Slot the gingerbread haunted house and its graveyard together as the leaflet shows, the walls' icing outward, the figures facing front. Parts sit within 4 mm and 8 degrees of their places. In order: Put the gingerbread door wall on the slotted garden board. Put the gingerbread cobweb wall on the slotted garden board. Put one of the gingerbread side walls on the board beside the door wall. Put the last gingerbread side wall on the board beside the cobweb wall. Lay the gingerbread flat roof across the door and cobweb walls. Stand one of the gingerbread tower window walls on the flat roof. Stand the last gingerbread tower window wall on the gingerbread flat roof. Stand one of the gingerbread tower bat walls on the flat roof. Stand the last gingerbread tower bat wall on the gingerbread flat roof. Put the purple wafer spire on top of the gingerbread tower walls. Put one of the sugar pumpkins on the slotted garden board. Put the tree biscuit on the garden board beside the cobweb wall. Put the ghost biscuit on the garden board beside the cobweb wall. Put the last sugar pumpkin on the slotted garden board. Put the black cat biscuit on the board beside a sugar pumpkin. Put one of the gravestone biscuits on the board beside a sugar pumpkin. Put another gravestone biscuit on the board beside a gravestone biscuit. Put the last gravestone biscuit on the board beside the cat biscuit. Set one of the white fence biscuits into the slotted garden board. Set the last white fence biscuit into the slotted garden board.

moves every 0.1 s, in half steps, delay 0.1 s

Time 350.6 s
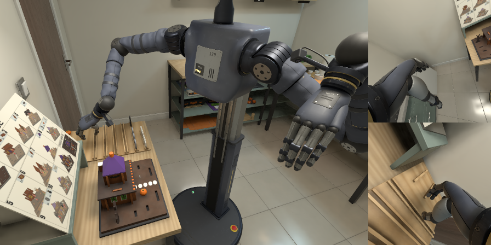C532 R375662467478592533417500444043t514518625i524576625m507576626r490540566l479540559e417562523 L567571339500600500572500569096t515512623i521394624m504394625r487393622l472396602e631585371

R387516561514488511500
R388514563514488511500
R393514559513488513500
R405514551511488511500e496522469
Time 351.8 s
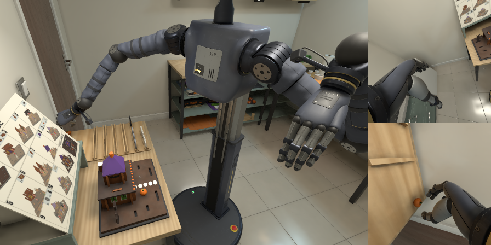C532 R336668489461581544426500433043t515518625i524576625m507575626r490540566l479539560e417569515 L567571339500600500572500569096t515512623i521394624m504394625r487393622l472396602e631585372

R500524500i500495500m500494500
R500532500t500506500i500493500m500494500
R500532497t500506500i500493500m500494500
R501524498t500506500i500494500m500494500
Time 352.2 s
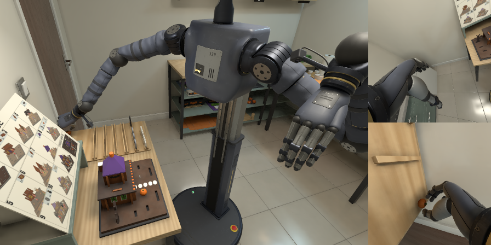C532 R336674489460581543426500432026t515526625i524568626m507567626r490540566l479539560e418573513 L567571339500600500572500569096t515512623i521394624m504394625r487393622l472396602e631585372

R501514498t500506499i500493499m500494499
Rt500501499i500498499m500494499
R500504500t501503499i499497499m500499500
Rt501509498i499496499m500499499r500500499l500500499
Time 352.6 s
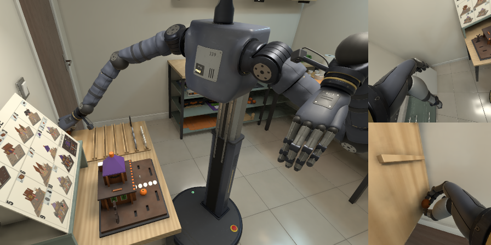C532 R336676489460581543426499432021t514527625i524565626m507561625r490540566l479539560e418577511 L567571339500600500572500569096t515512623i521394624m504394625r487393622l472396602e631585372

Rt502515497i499494499m499497499r500500497l501500497
Rt502517495i499492498m499495498
Rt503516496r500500497l501501497
R500500500i499491498r500500497l501501497
